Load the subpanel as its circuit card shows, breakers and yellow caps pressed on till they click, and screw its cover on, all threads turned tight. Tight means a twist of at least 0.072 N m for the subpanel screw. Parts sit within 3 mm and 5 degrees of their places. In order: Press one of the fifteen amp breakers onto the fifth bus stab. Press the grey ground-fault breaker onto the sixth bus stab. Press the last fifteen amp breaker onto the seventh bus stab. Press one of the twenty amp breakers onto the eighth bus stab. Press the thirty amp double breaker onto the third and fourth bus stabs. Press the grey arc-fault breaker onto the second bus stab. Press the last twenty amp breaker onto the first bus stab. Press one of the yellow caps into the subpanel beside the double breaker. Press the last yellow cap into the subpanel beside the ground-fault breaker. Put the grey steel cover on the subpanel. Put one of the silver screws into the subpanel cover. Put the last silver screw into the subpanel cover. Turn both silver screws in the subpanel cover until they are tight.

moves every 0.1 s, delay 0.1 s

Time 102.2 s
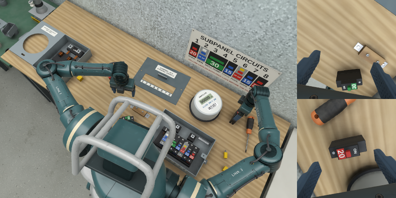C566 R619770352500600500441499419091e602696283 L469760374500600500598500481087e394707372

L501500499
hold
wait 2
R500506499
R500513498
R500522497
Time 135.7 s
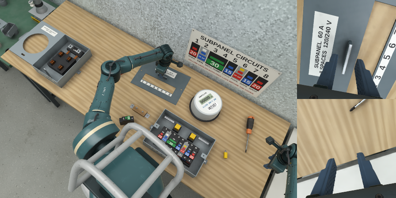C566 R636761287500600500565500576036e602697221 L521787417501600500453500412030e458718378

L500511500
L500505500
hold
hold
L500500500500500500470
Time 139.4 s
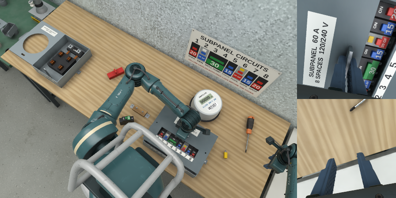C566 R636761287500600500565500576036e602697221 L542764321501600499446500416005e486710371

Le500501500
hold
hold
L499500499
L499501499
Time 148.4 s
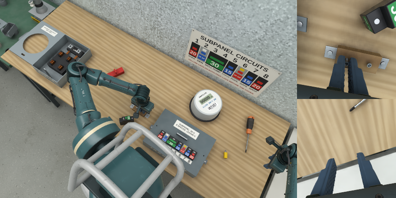C566 R636761287500600500565500576036e602697221 L493783360501600500416501555007e420712373

L503450497500501500500
L508451493500502500500
L518462485500505501500e525490510
L529475476500508501500e541491514
L539488468500510500500e556495513
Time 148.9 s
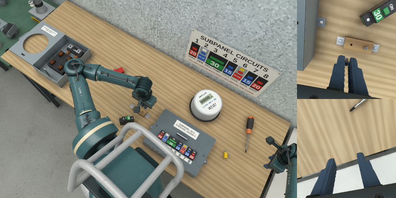C566 R636761287500600500565500576036e602697221 L498760355501600500419501559007e429706377

L545496462500512500500e565499511
L547500460500513500500e571500505
L548500460499513500500e569500498
L548500459499513499500e568499491
L547501460500513499500
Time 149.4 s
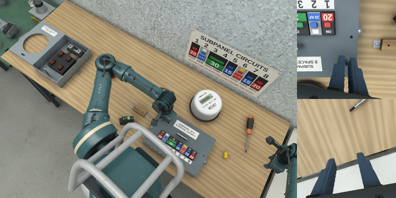C566 R636761287500600500565500576036e602697221 L523758335500600499434500575007e465706378

L548501460500513499500
L549500459500513499500
L548500459499513499500
L548500459499513499500
L546502461500512499500e546499464
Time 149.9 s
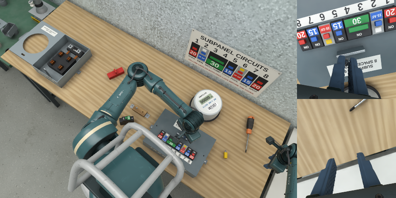C566 R636761287500600500565500576036e602697221 L548758314500600499454501589007e496706364

L543504464500512499500e541498462
L535508471500510499500
L526511479499507499500
L515513489
L507511496500502500500
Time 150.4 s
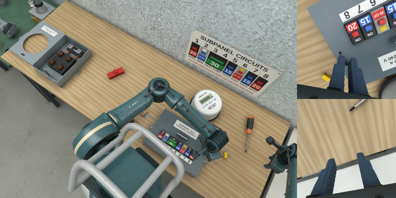C566 R636761287500600500565500576036e602697221 L567762298501600499470501595007e511708349

L502507499500501500500
hold
hold
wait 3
L500499501
hold
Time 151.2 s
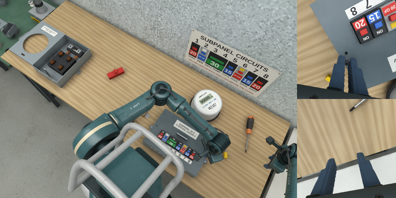C566 R636761287500600500565500576036e602697221 L568765298501600499471501596007e512709349

hold
hold
L500502499
L500504499
L499507499
L499508499501500500500
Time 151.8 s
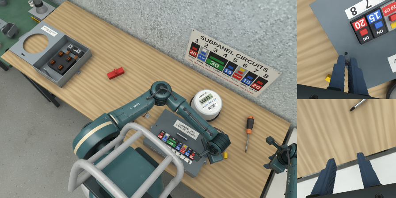C566 R636761287500600500565500576036e602697221 L568765298501600499471501596007e512710349

L499510499
L500510499
L500510499
L500509500
L500507500
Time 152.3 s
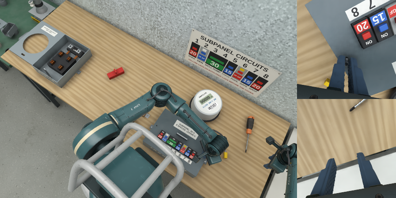C566 R636761287500600500565500576036e602697221 L567771297500600500471501596007e512712348

L500505500
hold
hold
hold
L500500500500500500510
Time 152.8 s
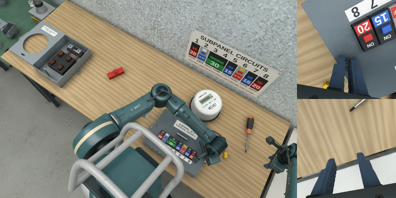C566 R636761287500600500565500576036e602697221 L567772298500600500471500596007e512713348

hold
hold
L500500500
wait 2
L500493500
L498485501500498500500
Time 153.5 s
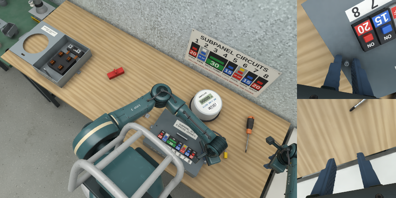C566 R636761287500600500565500576036e602697221 L567772298500600500471500596017e512713348

L493479506500491500500
L485477513500483500500e488485517
Re500498501 L475481522500471500500
L467489528500461500500
L461495533500454500500
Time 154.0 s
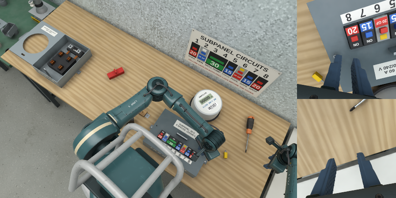C566 R636761287500600500565500576036e601696221 L559762304501600500442501581017e503706358

L457499536500451501500
L457500536500450501500
L456500536500449500500
L456500536500448500500
L457500536500449501500
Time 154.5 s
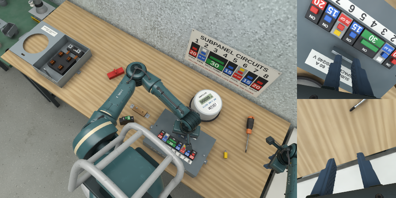C566 R636761287500600500565500576036e601697221 L536761322501600500400501505017e478707374

L456501537500449501500
L456501537500449501500e440497512
L457500536501449501500
L457499536501448501500
L457500536500449500500
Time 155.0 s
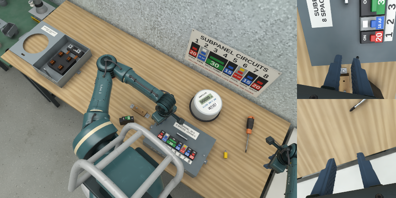C566 R636761287500600500565500576036e601697221 L513761341500600500437500422017e445707379

L456501536500449500500
L457501535501451501500
L459502534501452501500
L466509528500460500500
L473517522500468500500
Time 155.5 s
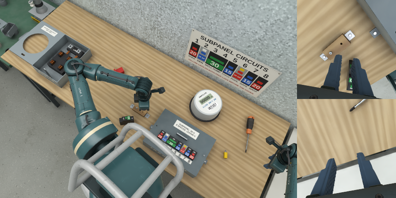C566 R636761287500600500565500576036e601697221 L490762359500600500522500402017e414707371

L484524514500481501500
L492528507500491501500
L498523502500497500500
L499515500
L500508500
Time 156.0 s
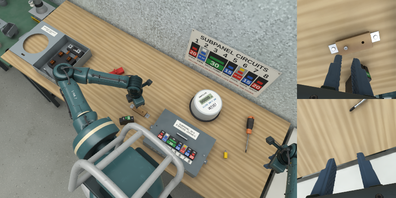C566 R636761287500600500565500576036e601697221 L484774364500600500546500411017e410709369

hold
hold
hold
L501505500501500500500
L501512501
L501518502
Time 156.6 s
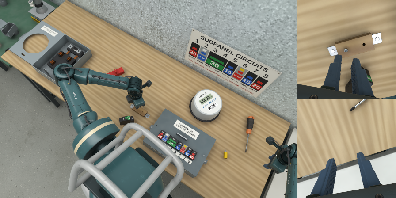C566 R636761287500600500565500576036e601697221 L484777364500600501546500411017e411709369

L500520502500500499500
L500519501
L500517500e504501502
L500512500e504499502
L500507500
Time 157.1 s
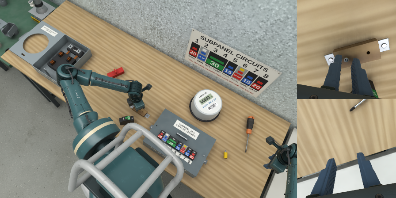C566 R636761287500600500565500576036e601696221 L485787365501600501546500411017e413711370

L500503500
hold
hold
L500500500500500500482
hold
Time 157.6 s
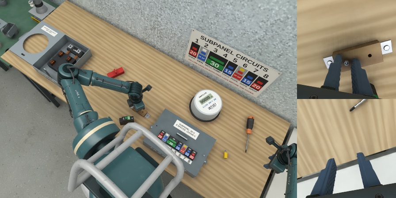C566 R636761287500600500565500576036e601696221 L485788365501600501546500411017e413711370

hold
hold
hold
hold
R493500501500494500492 L500493500
R485500502500486500483 L500483500
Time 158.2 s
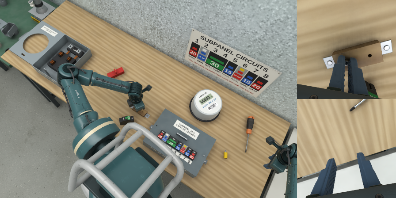C566 R636761287500600500564500577036e602696221 L484788365501600501546500411007e412710370

R473500504500474500500 L500468500
R462500506500463500495 L500456499
R453501508500456500500 L502451497500496500500
R448501509500451500500 L505452494500490501500
R446501508499449500500 L511463487500480501500
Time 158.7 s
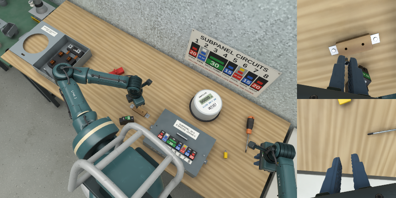C566 R617761290500600500508500600018e602696217 L485767364501600501549500413007e410707369

R447501508499449500500e499496505 L518476479500469500500
R446502509500449501500e499496509 L524488472500459500500e532497515
R446501509500449501500 L527496468500453500500e540496516
R446501508500449500500 L528500466500449499500
R448502508500450500500 L528502466499449499500
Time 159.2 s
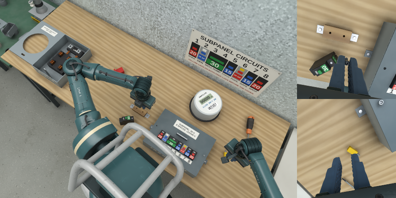C566 R589762294501600500424500565018e601695222 L496758351500600501593500463007e428706377

R453503507499456501500 L527502467499450499500
R461505506499463501500 L526504469500453500500
R474506504500475501500 L521509475500462500500
R485506503500486500500 L515513482500472499500e527503500
R494504501500494500500 L508514490500484499500
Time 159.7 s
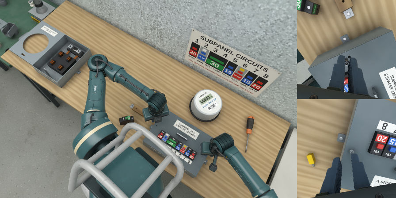C566 R569764297500600500400500504018e600696231 L509761336500600500592500540007e450708380

R498501500 L503512496500494499500
hold
L500502500
hold
hold
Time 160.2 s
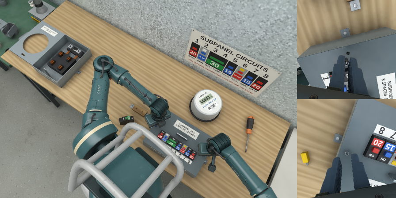C566 R568764297500600499400500501018e600696231 L511765334501600500588499548007e451709380

R500506500500498500500 L500501501500502500500
R500512500500495500500 L500503501500504500500
R499516501500494500500 L500505501500506501500
R500517501500495500500 L500507502500506500500
R500515500e500503502 L500509501500505500500
R500510500500499500500e500500501 L500510500
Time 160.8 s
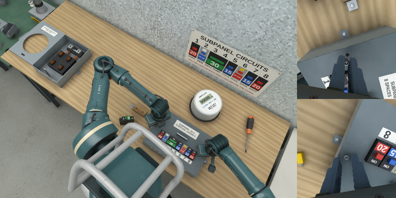C566 R568771297500600499400500493018e600700232 L511768335500600500591500541007e451710379

R500504500e500501501 L500510500
L500509500
L500510500
L500511500
hold
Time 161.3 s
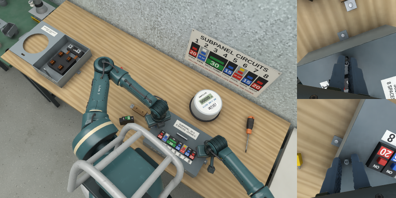C566 R567773297500600499400500493018e600700233 L511770335501600500592499540008e451711379

hold
hold
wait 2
R501500502
hold
hold
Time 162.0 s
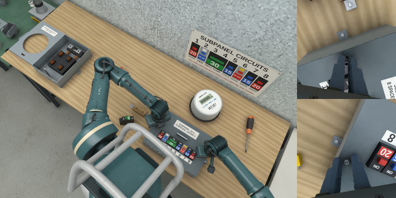C566 R568773297500600499400500493018e600700233 L511770335501600500592499540007e451711379

hold
L499506501
L499502501
L499495500
L499487500
L500485500
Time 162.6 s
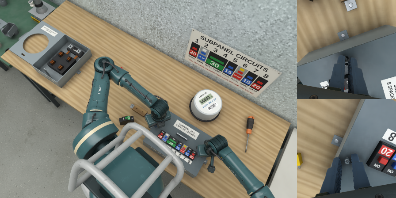C566 R568773297500600499400500493018e600700233 L511768335500600500592500540007e451710379

L500490500
L500495500
hold
hold
hold
L500502500499500497500
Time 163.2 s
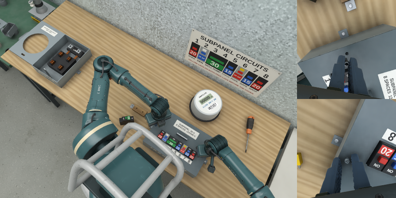C566 R568773297500600499400500493018e600700233 L511765335500600500592500540007e451709379

L500504500499500495500
L500508501500500494500
L501511501500499494500
L500513500
L500512500
